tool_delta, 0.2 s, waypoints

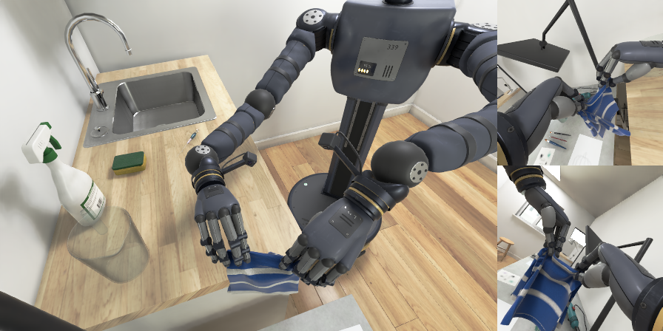R -34 408 192, 27 59 -76, 20 -81 -56, 0, tips 15 41 125, 22 52 126, 7 52 126, -12 46 121, -28 49 110. L 53 407 177, -42 90 -11, 61 37 70, 0, tips 19 -49 124, 23 -60 128, 4 -43 122, -12 -47 121, -28 -49 109. Camera 1482, -4 71 71, 100 5 0

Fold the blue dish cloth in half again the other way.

R500506512500488509500t506542475i496475487m498488494r500501500l500500500 L488495501t502460475i495535483m501505497r500500500l500499500
